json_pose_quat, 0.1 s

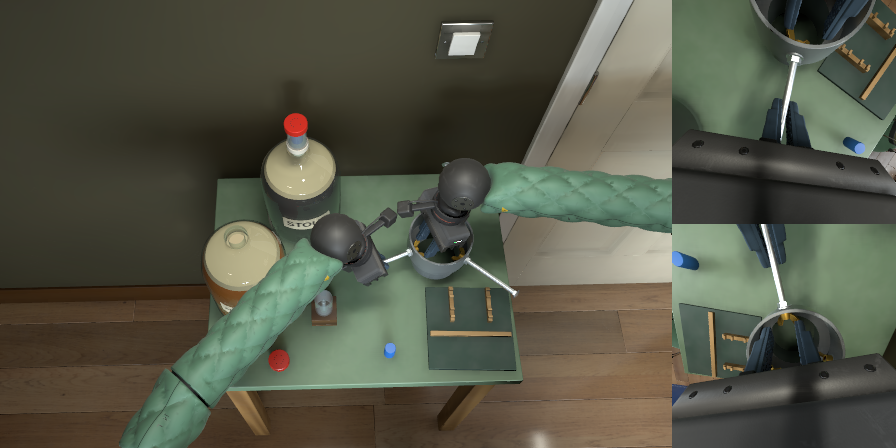R 801 96 111, -4 21 -98, 98 18 -1, 29. L 790 189 84, 9 -44 -89, -98 -18 0, 8. Base. Camera 299 372 1297, 44 -8 -90, -19 -98 0
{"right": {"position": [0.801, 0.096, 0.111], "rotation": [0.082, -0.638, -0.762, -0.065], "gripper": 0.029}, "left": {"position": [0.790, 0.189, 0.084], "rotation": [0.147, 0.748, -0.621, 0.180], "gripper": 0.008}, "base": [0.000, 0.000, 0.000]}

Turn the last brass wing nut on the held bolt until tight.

{"right": {"position": [0.802, 0.096, 0.110], "gripper": 0.033}, "left": {"rotation": [0.149, 0.748, -0.621, 0.181], "gripper": 0.000}}
